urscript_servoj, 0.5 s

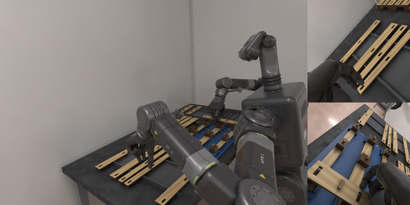R joints 91 68 -71 129 113 -68 -31, 346 -166 61, -2 0 -100, 0 100 0, 19, tips 17 23 107, 17 69 108, 6 45 63, -10 42 56, -22 42 51. L joints 122 110 -83 122 101 -79 -4, 335 452 129, 0 0 -100, -96 29 0, 41, tips 15 -19 125, 24 -75 126, 6 -75 126, -10 -40 66, -21 -39 60. Torso joints 170. Base. Camera -112 874 502, 65 -71 -27, -75 -66 -8
servoj([1.5857, 1.1877, -1.2426, 2.2462, 1.9742, -1.1930, -0.5438]) # right
rq_move(204) # right
set_thumb([0.017, 0.023, 0.107]) # right
set_index([0.017, 0.069, 0.108]) # right
set_middle([0.006, 0.045, 0.063]) # right
set_ring([-0.010, 0.042, 0.056]) # right
set_little([-0.022, 0.042, 0.051]) # right
servoj([2.1272, 1.9267, -1.4573, 2.1260, 1.7544, -1.3868, -0.0615]) # left
rq_move(146) # left
set_thumb([0.015, -0.019, 0.125]) # left
set_index([0.024, -0.075, 0.126]) # left
set_middle([0.006, -0.075, 0.126]) # left
set_ring([-0.010, -0.040, 0.066]) # left
set_little([-0.021, -0.039, 0.060]) # left
set_torso([0.170])
set_base([0.000, 0.000, 0.0000])

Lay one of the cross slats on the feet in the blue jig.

servoj([1.5764, 1.1717, -1.2443, 2.2209, 2.0027, -1.2073, -0.5695]) # right
rq_move(245) # right
set_thumb([0.018, 0.028, 0.105]) # right
set_index([0.018, 0.063, 0.106]) # right
set_middle([0.006, 0.044, 0.063]) # right
set_ring([-0.011, 0.043, 0.056]) # right
rq_move(145) # left
